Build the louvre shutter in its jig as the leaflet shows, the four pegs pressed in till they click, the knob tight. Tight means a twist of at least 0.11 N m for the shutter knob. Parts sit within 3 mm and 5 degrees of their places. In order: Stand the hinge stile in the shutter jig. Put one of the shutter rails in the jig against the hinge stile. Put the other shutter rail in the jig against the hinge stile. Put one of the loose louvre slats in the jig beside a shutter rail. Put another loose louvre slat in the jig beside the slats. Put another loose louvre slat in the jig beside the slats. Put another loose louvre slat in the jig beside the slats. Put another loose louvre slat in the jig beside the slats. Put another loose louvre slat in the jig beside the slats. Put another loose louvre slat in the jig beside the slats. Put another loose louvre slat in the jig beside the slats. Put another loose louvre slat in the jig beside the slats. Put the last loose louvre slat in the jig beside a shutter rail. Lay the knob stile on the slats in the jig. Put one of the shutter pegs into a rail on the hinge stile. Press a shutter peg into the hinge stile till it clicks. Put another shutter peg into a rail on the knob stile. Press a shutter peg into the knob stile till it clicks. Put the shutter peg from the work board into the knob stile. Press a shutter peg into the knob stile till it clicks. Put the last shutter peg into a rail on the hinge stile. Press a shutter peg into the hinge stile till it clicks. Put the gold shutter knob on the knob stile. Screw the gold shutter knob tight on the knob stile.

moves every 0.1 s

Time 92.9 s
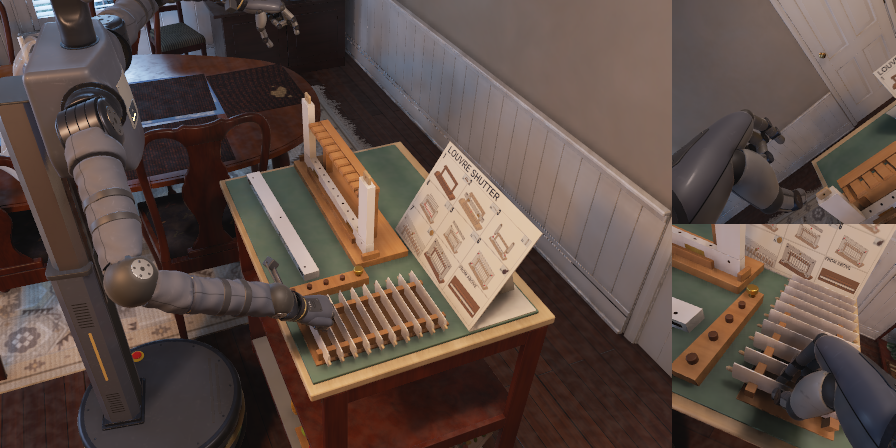C538 R480781512485594531593503537000t515538624i516555625m507544568r490540560l479539554e406694454 L457672671533594509410535475043t515493624i515414625m506457574r490460566l478461559e361656714

R499481500
R499476500m500500497r500501498l500501498
R501470501
R502466501499500500500
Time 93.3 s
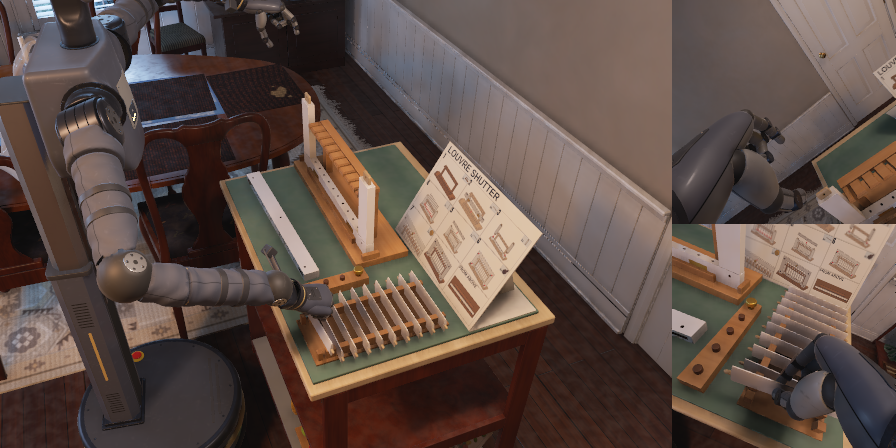C538 R480771512485594531593503537000t515538624i516555625m507544565r491540558l479540552e405687451 L457672671533594509410535475043t515493624i515414625m506457574r490460566l478461559e361656714

R501467501t502513496m500501498r499501499l500501499
R499473500
R498483499501500501500
Rr500502499l500501500
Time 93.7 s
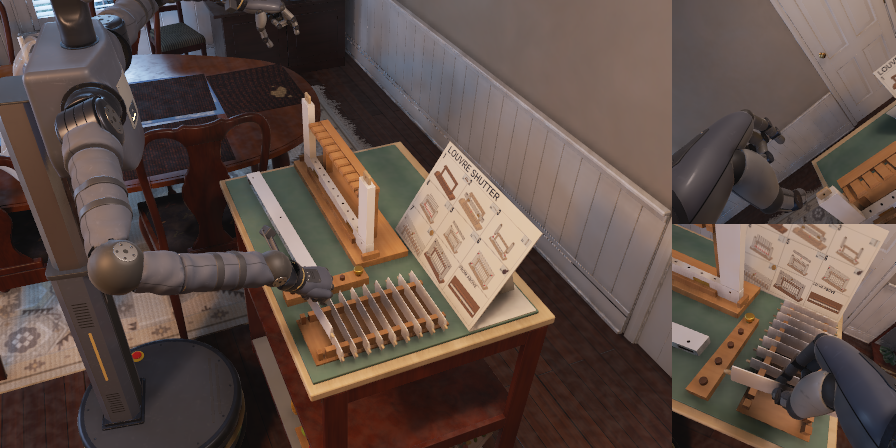C538 R480759512485594530593503537000t515538624i516555625m507545563r490541557l478541551e404680448 L457672671533594509410535475043t515493624i515414625m506457574r490460566l478461559e361656714

R500498500
R500500500
hold
B500500505
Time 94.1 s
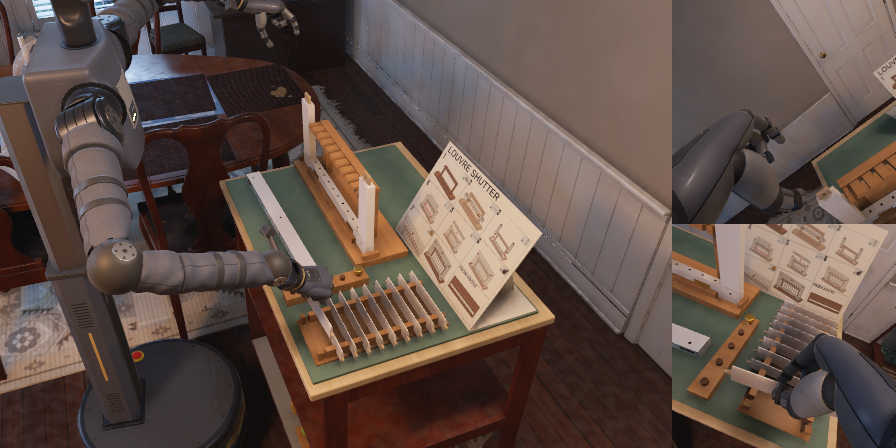C538 R480759512484594531593503537000t515538624i516555625m507545563r490543556l478542551e404680448 L457672671533594509410535475043t515493624i515414625m506457574r490460566l478461559e361656714

B500500519
R500500501 L499500501 B500500537
B500500551
R500499503 B499500555
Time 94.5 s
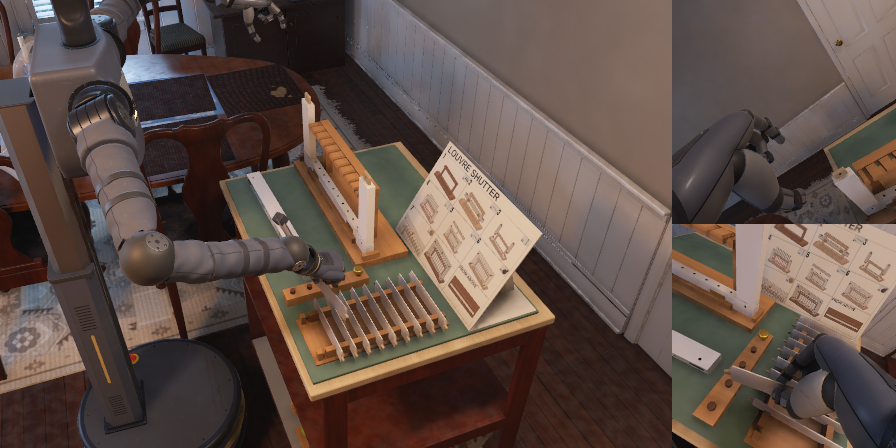C538 R486759528481594529588503548000t515538624i516555625m507545563r490543556l478542551e416680454 L445672683532594513413535464043t515493624i515414625m506457574r490460566l478461559e347656715

B499500548
B500500532
B500500513
R501501496 L502499496
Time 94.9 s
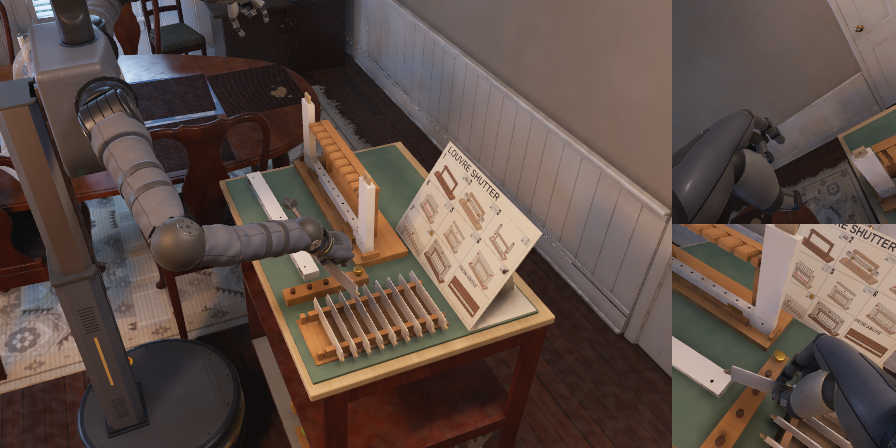C538 R489759540479594527583503555000t515538624i516555625m507545563r490543556l478542551e428680462 L435672691531594515417535457043t515493624i515414625m506457574r490460566l478461559e332656714

hold
hold
hold
hold
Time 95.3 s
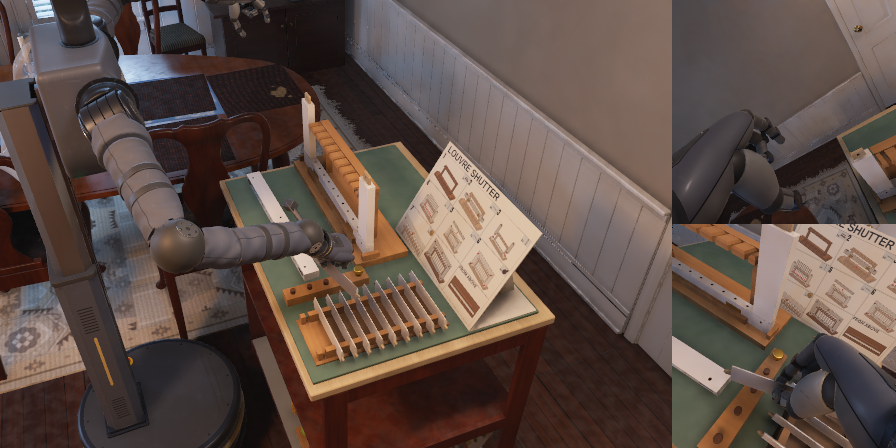C538 R489759539479594527584503555000t515538624i516555625m507545563r490543556l478542551e427680462 L436672691531594515416535457043t515493624i515414625m506457574r490460566l478461559e333656714

hold
hold
R500500500
R499499504496497500500
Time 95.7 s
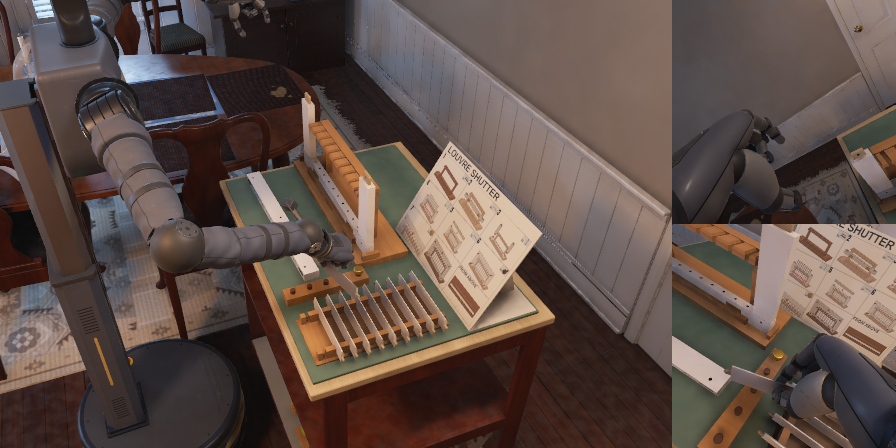C538 R489759539479594526583504555000t515538624i516555625m507545563r490543556l478542551e427680462 L436672690531594516416535458043t515493624i515414625m506457574r490460566l478461559e333656714

R498498511491494498500
R495497522488492495500
R492496533487491492500
R490495540487491490500
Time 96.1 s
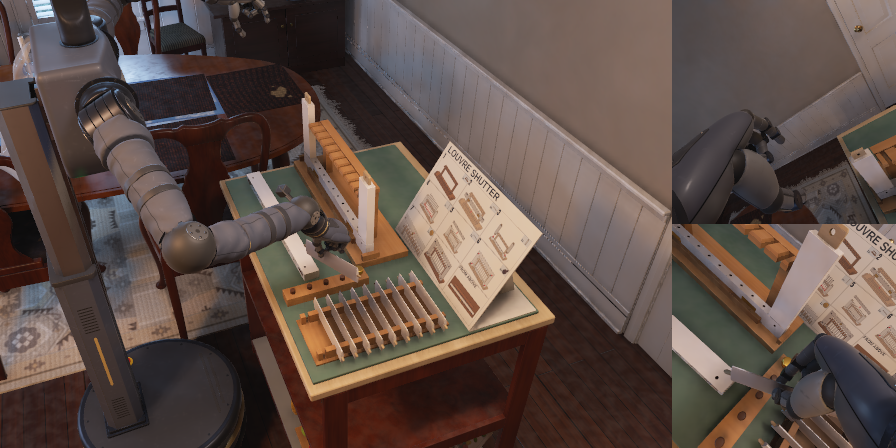C538 R487758549485599507577507564000t515538624i516555625m507545563r490543556l478542551e430685466 L436672691531594516416535457043t515493624i515414625m506457574r490460566l478461559e333656714

R488495544487492488500
R486494547488492486500t503512496
R485493550489492485500
R484493552490492485500
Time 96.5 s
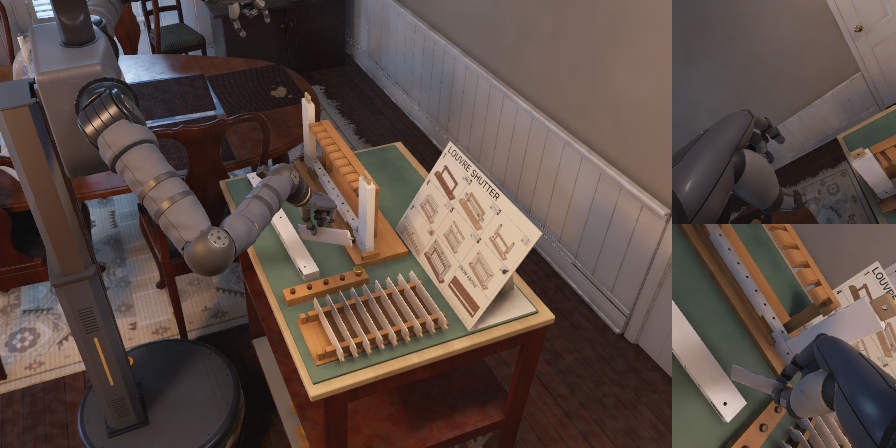C538 R481755569506599489570504572000t515538624i516555625m507545563r490543556l478542551e436697478 L436672690531594516416535458043t515493624i515414625m506457574r490460566l478461559e333656714

R483493553490492485500
R482493554490492485500
R482492554491492485500e513524553
R482493553492491484500
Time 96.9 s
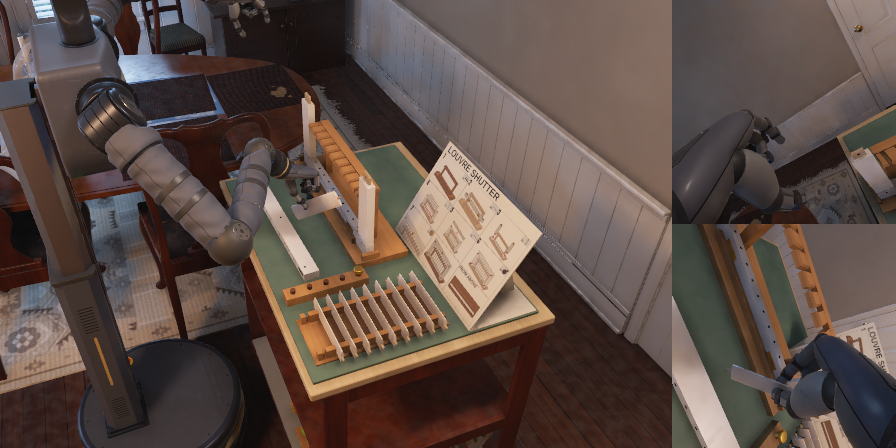C538 R474752592530593479561499579000t515538624i516555625m507545563r490543556l478542551e441710499 L436672691531594516416535457043t515493624i515414625m506457574r490460566l478461559e333656714

R482494552492490484500
R482495550493490485500
R483495548493490485500
R484497546493489485500e502504546
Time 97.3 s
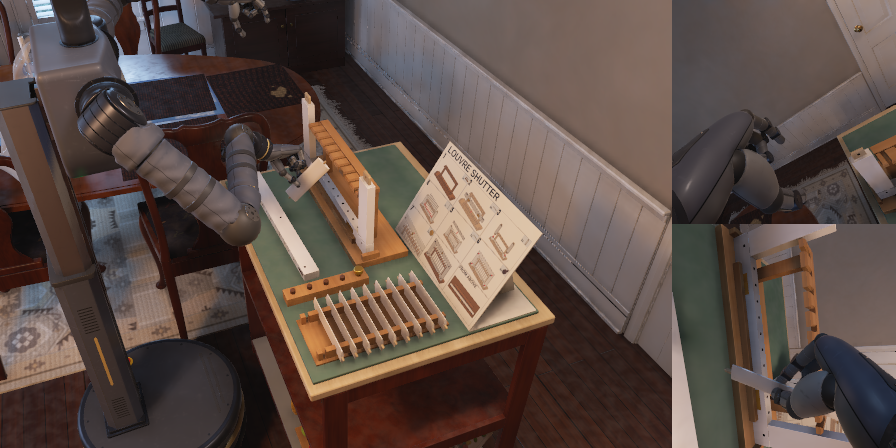C538 R467749613554581475548495588000t515538624i516555625m507545563r490543556l478542551e442716521 L436672691531594516416535457043t515493624i515414625m506457574r490460566l478461559e333656714

R486498544494489485500e502501542
R488499541495489486500e499500536
R488500539496488486500e498500532
R490501536496488485500e498498528
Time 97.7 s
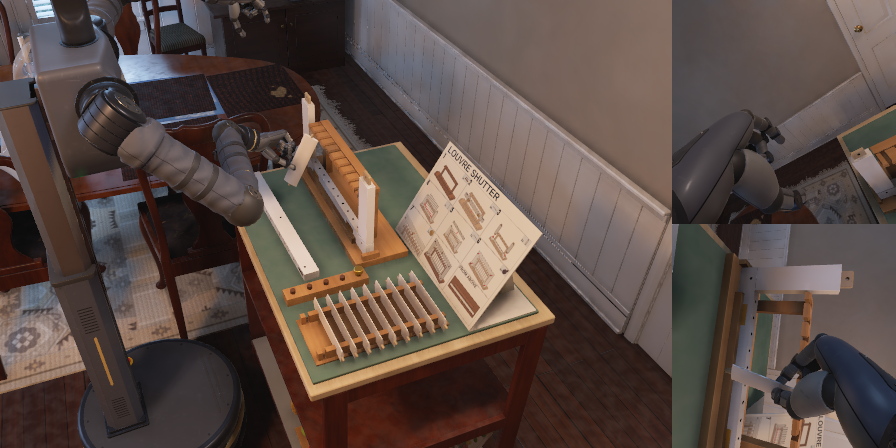C538 R462748631574565481531494595000t515538624i516555625m507545563r490543556l478542551e442716538 L436672691531594515416535457043t515493624i515414625m506457574r490460566l478461559e333656714

R492503534496488485500
R494503533497487486500
R495504532498486486500
R497505530498486486500
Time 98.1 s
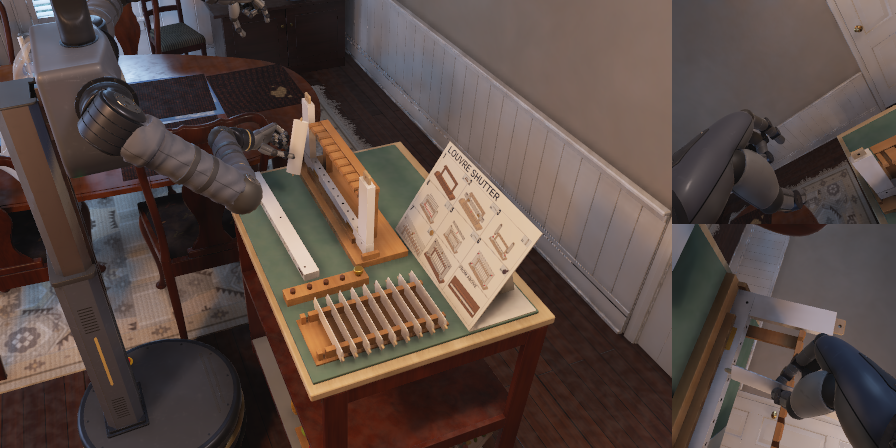C538 R460749646589546494511493599000t515538624i516555625m507545563r490543556l478542551e441715548 L436672691531594515416535457043t515493624i515414625m506457574r490460566l478461559e333656714

R499506528498487487500
R500506527499487487500e501494515
R501507526499486487500e501493513
R504508525499485487500e500494512
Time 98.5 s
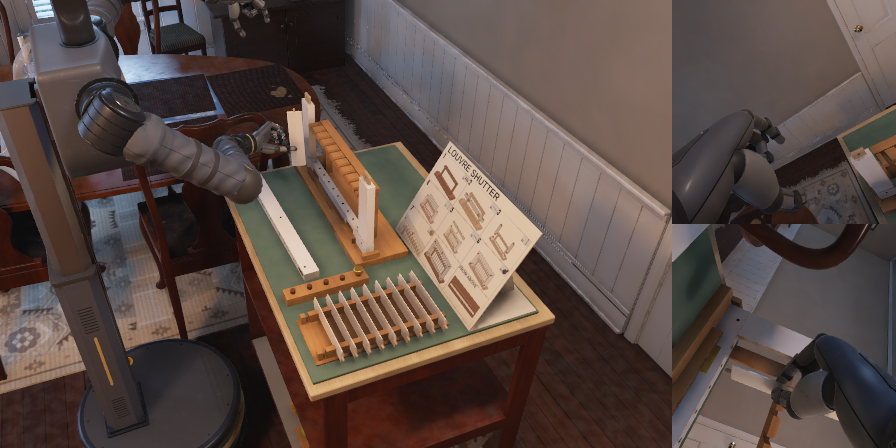C538 R461751658596527511490496599000t515538624i516555625m507545563r490543556l478542551e440713555 L436672691531594515416535457043t515493624i515414625m506457574r490460566l478461559e333656714

R507509524500485487500e500494511
R509510523500485487500
R512510520500486488500
R513509516501488490500e496500507
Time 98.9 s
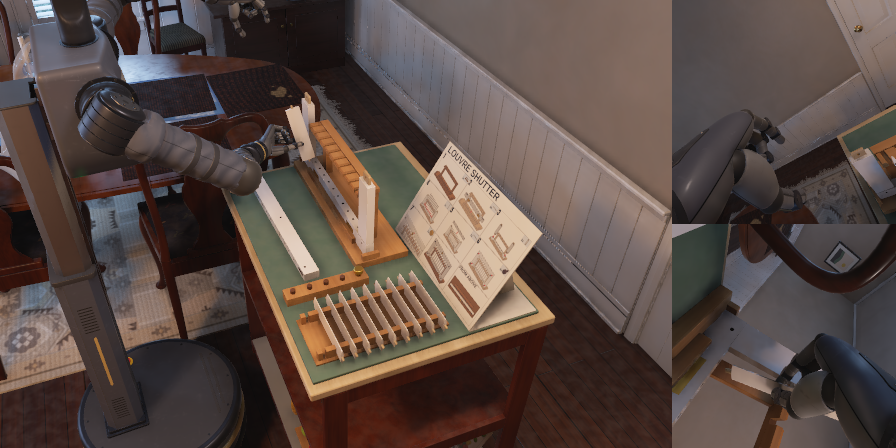C538 R465755669595509531469500595000t515538624i516555625m507545563r490543556l478542551e439711560 L436672691531594515416535457043t515493624i515414625m506457574r490460566l478461559e333656714

R512508510502491493500e494504503
R507505504501495496500e496504501
hold
hold
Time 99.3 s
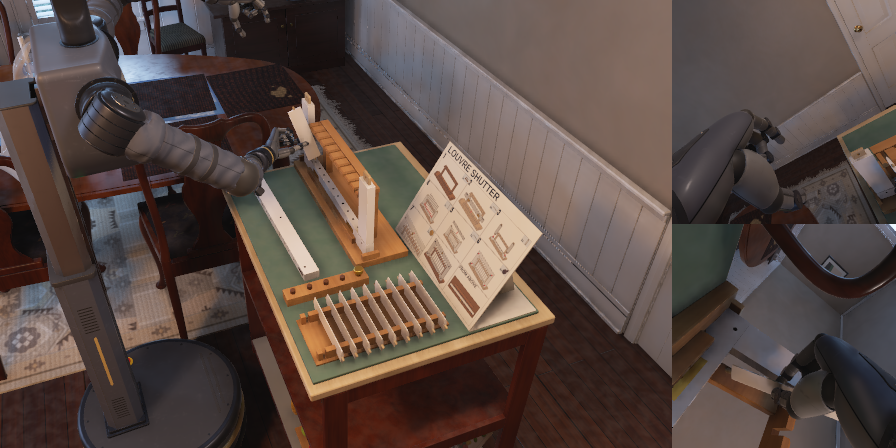C538 R467756671593503537463500593000t515538624i516555625m507545563r490543556l478542551e438712562 L436672691531594515416535457043t515493624i515414625m506457574r490460566l478461559e333656714

hold
R500500500
hold
R500501500501499502500
R501502501502498504500
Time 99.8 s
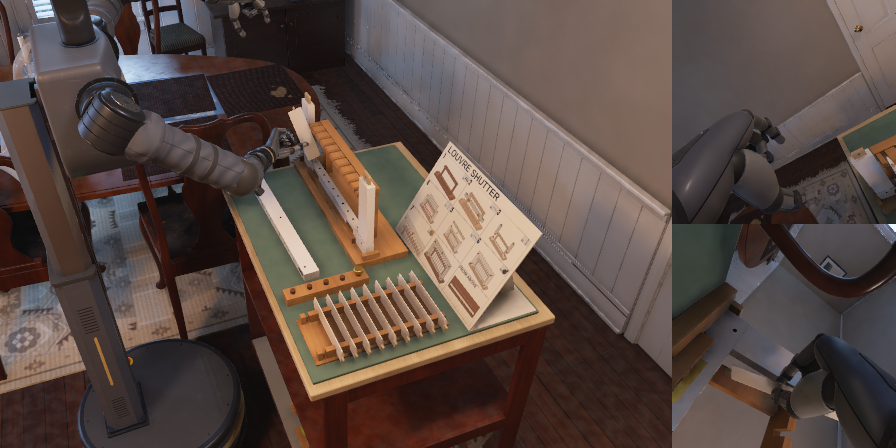C538 R467757671592505538462499592000t515538624i516555625m507545563r490543556l478542551e438712561 L436672691531594515416535457043t515493624i515414625m506457574r490460566l478461559e333656714

R502502501502497503500e499503497
hold
hold
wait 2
R499500499
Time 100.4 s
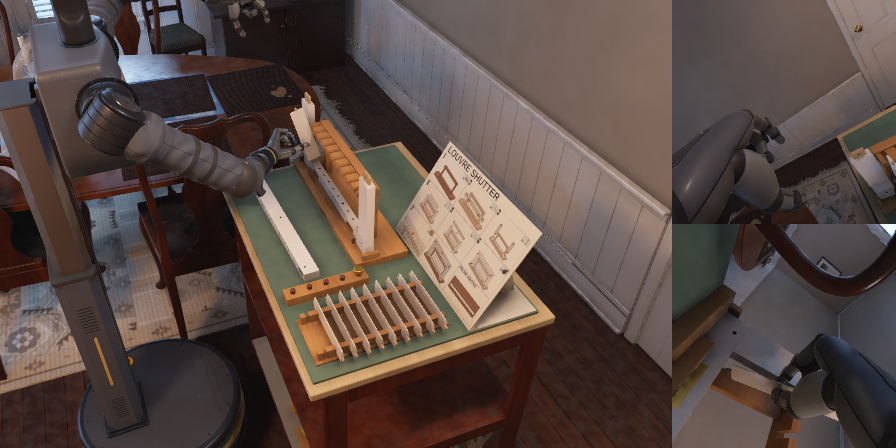C538 R468757672591506540460497592000t515538624i516555625m507545563r490543556l478542551e437713561 L436672691531594515416535457043t515493624i515414625m506457574r490460566l478461559e333656714

R499501499
R500503499
R501504500500500501500e497503499
R502503501499500504500e497504497
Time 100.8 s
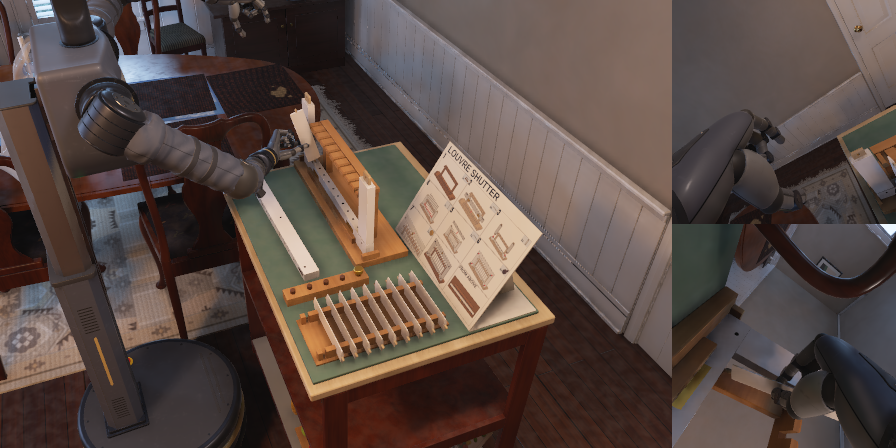C538 R468758671591507540460497592000t515538624i516555625m507545563r490543556l478542551e437714560 L436672691531594515416535457043t515493624i515414625m506457574r490460566l478461559e333656714

R504501501498500506500e500502496
Re501500497
R501500500499499502500
hold
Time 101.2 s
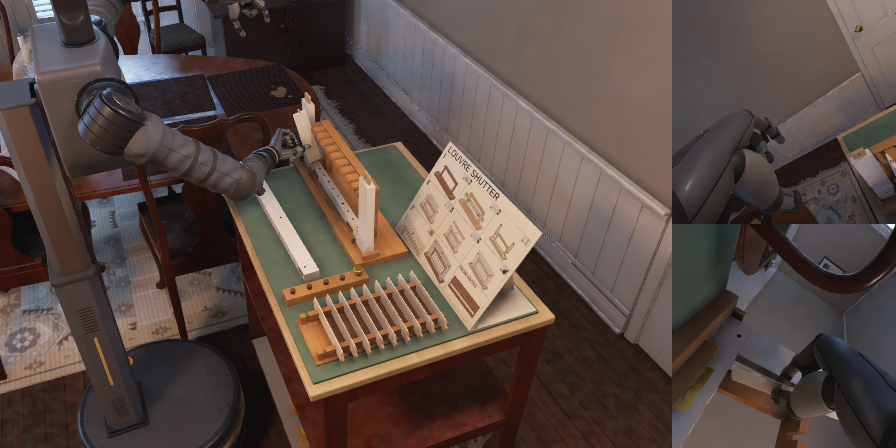C538 R469759672591513540460496591000t515538624i516555625m507545563r490543556l478542551e437714559 L436672691531594515416535458043t515493624i515414625m506457574r490460566l478461559e333656714

R500499500500500500500
R501499500500501501500
R503499501498500506500
R506498502496500511500
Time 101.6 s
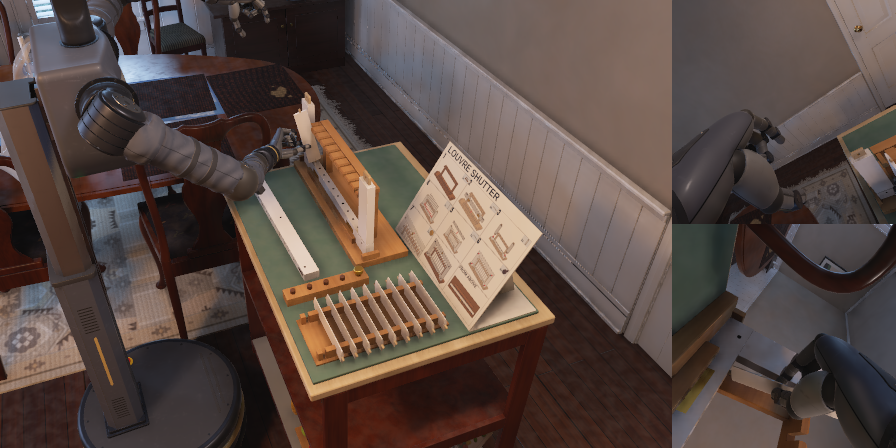C538 R469759672590517540460496592000t515538624i516555625m507545563r490543556l478542551e438714559 L436672691531594515416535457043t515493624i515414625m506457574r490460566l478461559e333656714

R508497502496500513500
R507498503496499512500
R506500502497500508500
R504500502498500505500
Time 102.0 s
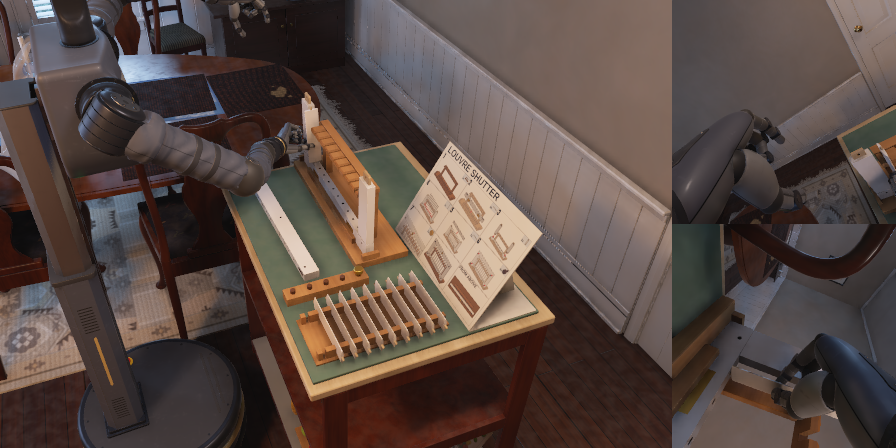C538 R472759673586533539461495592000t515538624i516555625m507545563r490543556l478542551e441710559 L436672691531594515416535458043t515493624i515414625m506457574r490460566l478461559e333656714

R501501501499500503500
hold
hold
hold
Rt501506498i501493498
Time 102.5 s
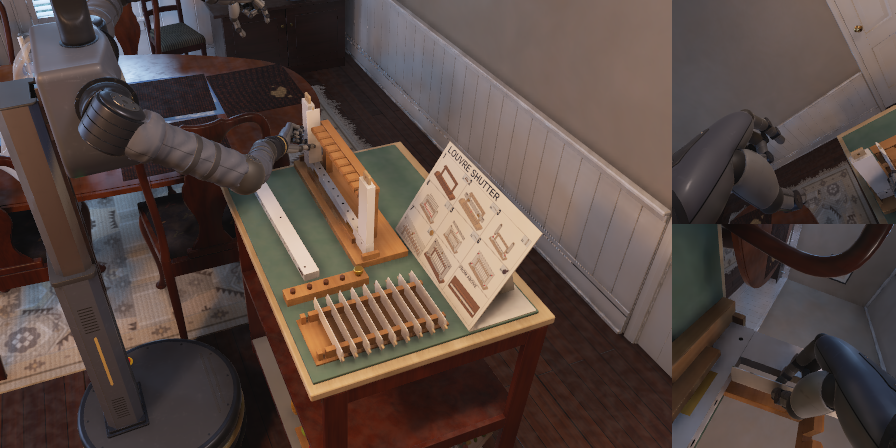C538 R473759673585536538461495592000t515538624i516555625m507545563r490543556l478542551e441709559 L436672691531594515416535457043t515493624i515414625m506457574r490460566l478461559e333656714

Rt499500500i500499500
Rt500498500i500501500
Rt501497500i500503500
Rt501497500i500504500
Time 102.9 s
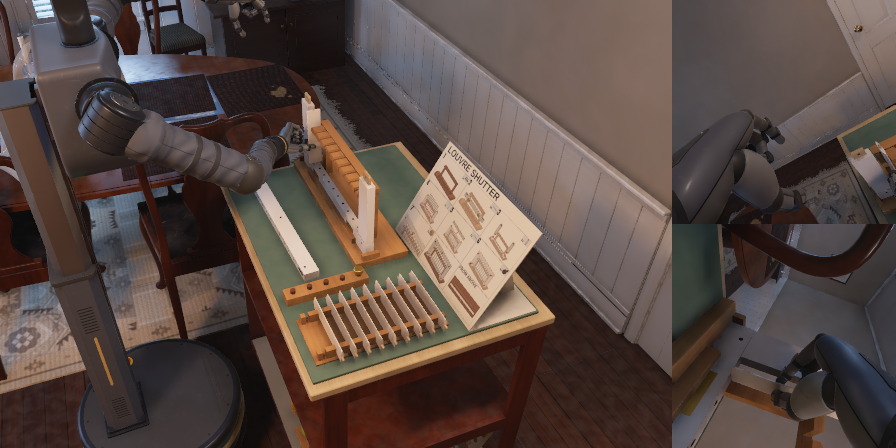C538 R473759673585536538461495592000t515536624i516557626m507545563r490543556l478542551e441710559 L436672691531594515416535457043t515493624i515414625m506457574r490460566l478461559e333656714

Rt500497500i499504500
Ri499503500m500500502r500498502l500499501
Rt500498500m500498507r500499504l500499503
Ri500502500m500499504r500497505l500499503
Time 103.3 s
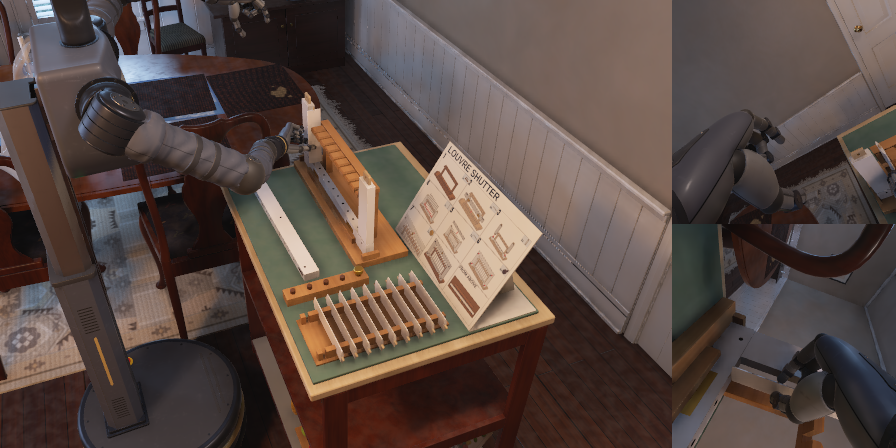C538 R473759673585536538461495592004t515533624i515561626m507545565r490541558l478541552e441710559 L436672691531594515416535457043t515493624i515414625m506457574r490460566l478461559e333656714

Rt500499500m499499506r500499506l501498506
R498499499m499500505
R494498497m500500505r500501503l500500503
R488498495m500500502r500500502l500500502
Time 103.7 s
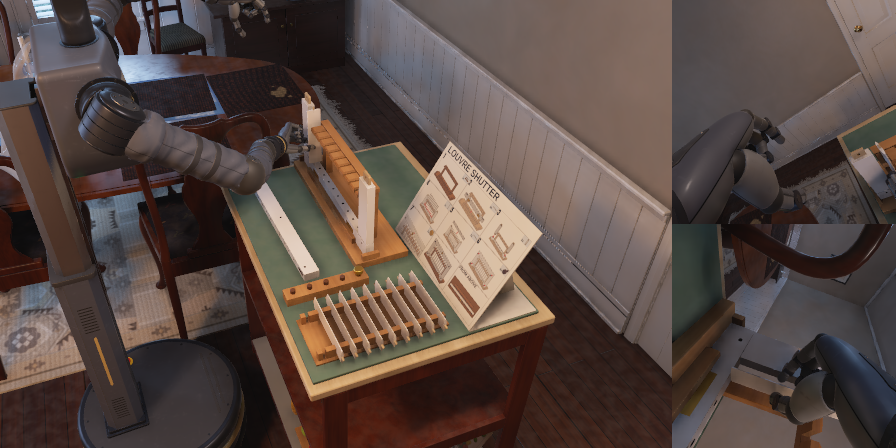C538 R472759673585536538461495592005t515532624i516562626m506544572r490540564l479539558e442710559 L436672691531594515416535457043t515493624i515414625m506457574r490460566l478461559e333656714

R481499492m500500502r500500502
R480498489499504502500
R483494485498510505500
R488491482497515506500e502499497
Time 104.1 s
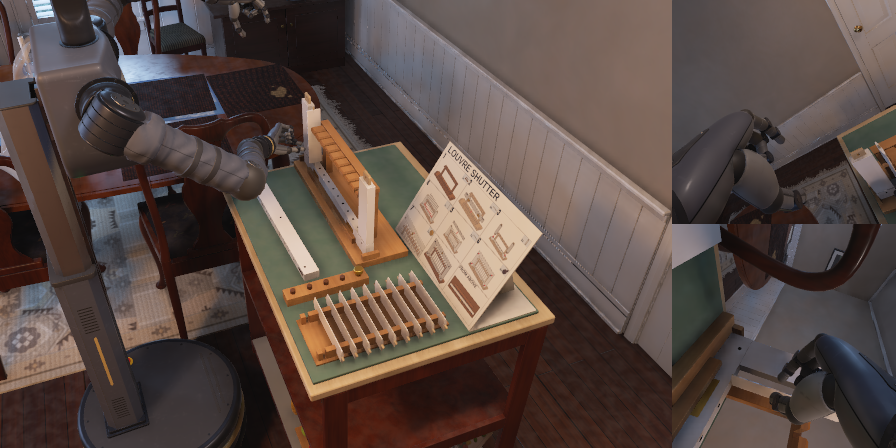C538 R464758668586539532467495594005t515532624i516562626m506544574r490540566l478539559e442711555 L436672691531594515416535458043t515493624i515414625m506457574r490460566l478461559e333656714

R493491478496517506500e501499498
R496490476497518506500e499502497
R498490475498518507500
R499490474499518507500
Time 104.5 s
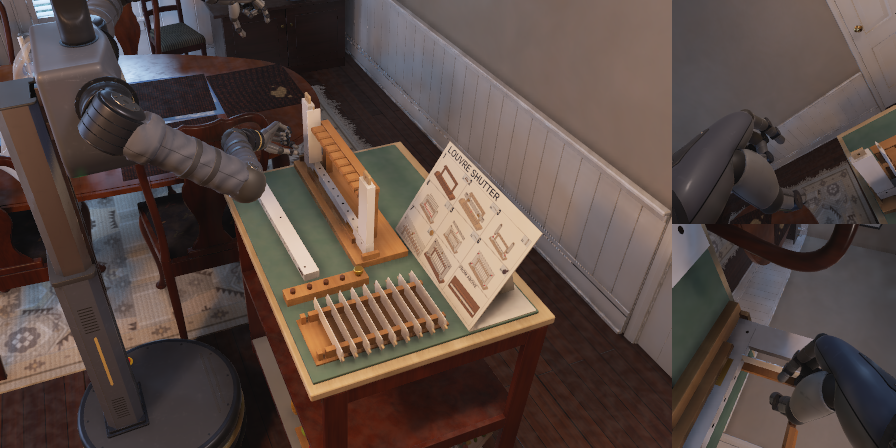C538 R462754657587549508493497600005t515532624i516562626m506544574r490540566l478539559e442712553 L436672691531594515416535458043t515493624i515414625m506457574r490460566l478461559e333656714

R500490472499518507500
R501491470499517508500
R502491469500517508500
R503492468501517508500e501504488
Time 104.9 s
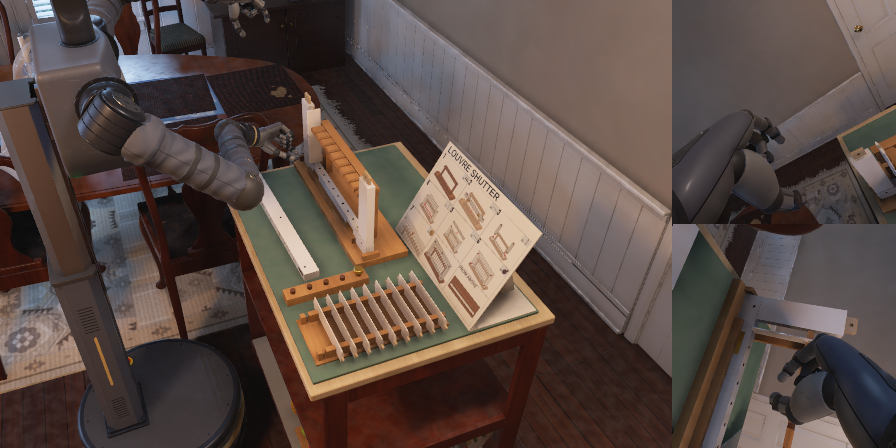C538 R462750644580559486518498598005t515532624i516562626m506544574r490540566l478539559e441714549 L436672691531594515416535457043t515493624i515414625m506457574r490460566l478461559e333656714

R504493467502516509500e502503486
R504494466503516510500e501504483
R504495464503516510500
R505496463503515511500
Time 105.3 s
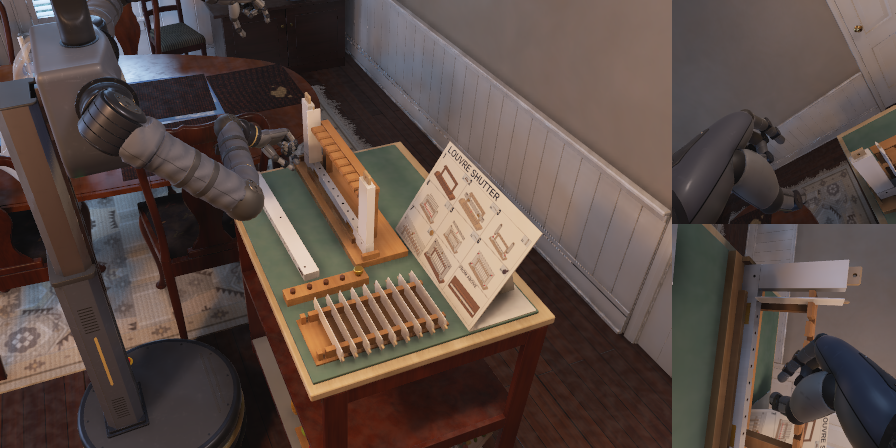C538 R463748628565570472540499591005t515532624i516562626m506544574r490540566l478539559e442716541 L436672691531594515416535457043t515493624i515414625m506457574r490460566l478461559e333656714

R506496462504515511500
R506497461504514511500
R506499460504514512500
R506500459504513513500e499500468
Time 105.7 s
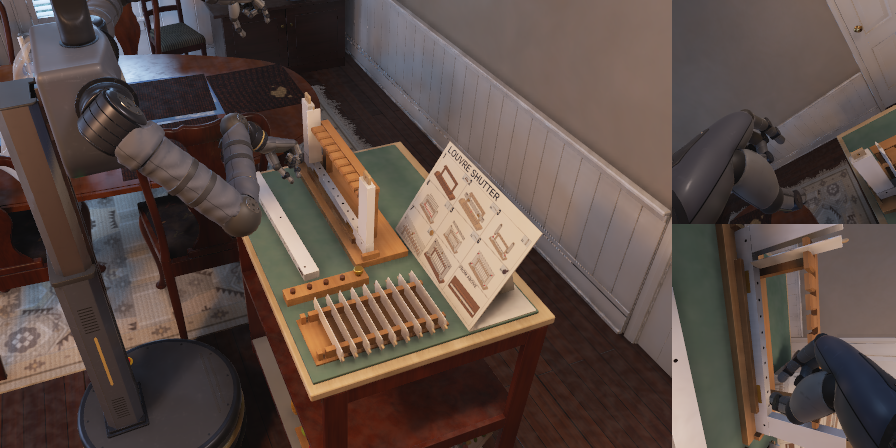C538 R465748611545582465559503581005t515532624i516562626m506544574r490540566l478539559e441718529 L436672691531594515416535458043t515493624i515414625m506457574r490460566l478461559e333656714

R507501458505513512500e499498465
R508502457505513512500e497497462
R508504455506512513500
R509504454506512513500
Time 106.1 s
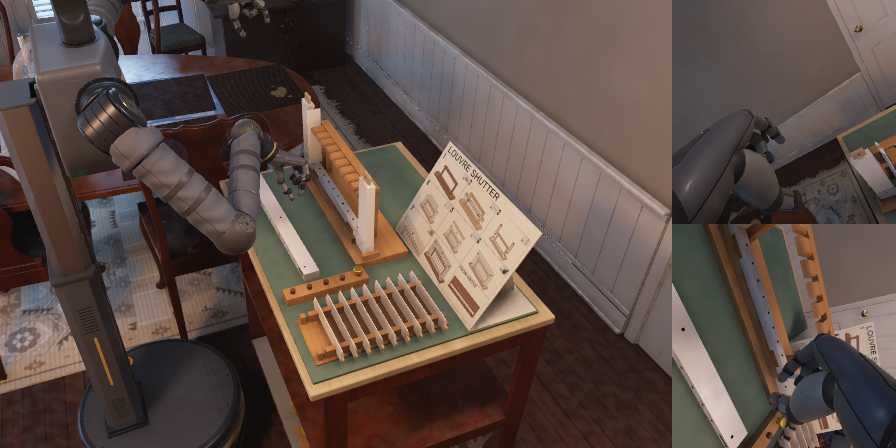C538 R467749592521592466571509569005t515532624i516562626m506544574r490540566l478539559e440717512 L436672691531594515416535458043t515493624i515414625m506457574r490460566l478461559e333656714

R510506452506511513500
R511508451507511513500
R511509449507511513500
R511511449508510513500
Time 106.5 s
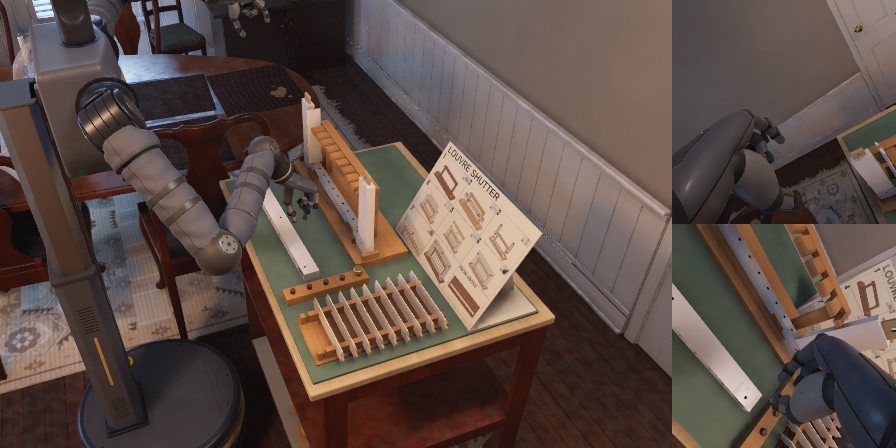C538 R471752574500596472579517559005t515532624i516562626m506544574r490540566l478539559e435712492 L436672691531594515416535458043t515493624i515414625m506457574r490460566l478461559e333656714

R512512448508510512500
R512514448508509511500
R513515448509509509500e483468459
R513516449510508508500
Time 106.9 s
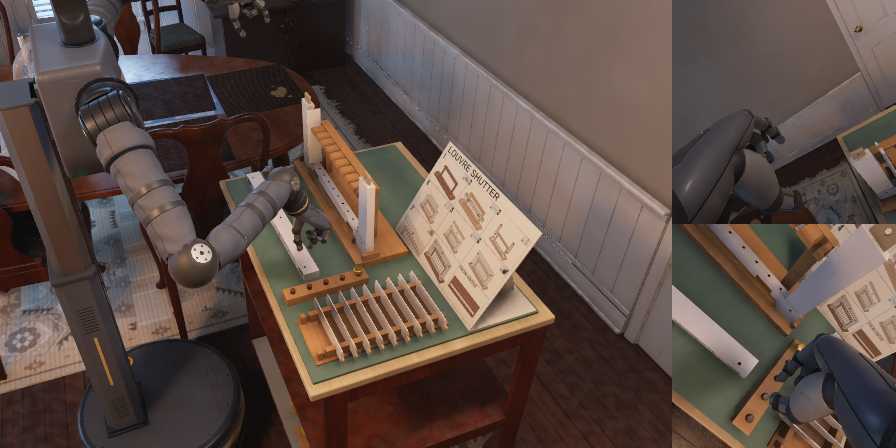C538 R476758550478597488583525549005t515532624i516562626m506544574r490540566l478539559e427700473 L436672691531594515416535458043t515493624i515414625m506457574r490460566l478461559e333656714

R514517449511508506500
R514519449512508503500
R514520450513508501500
R513521454514507498500
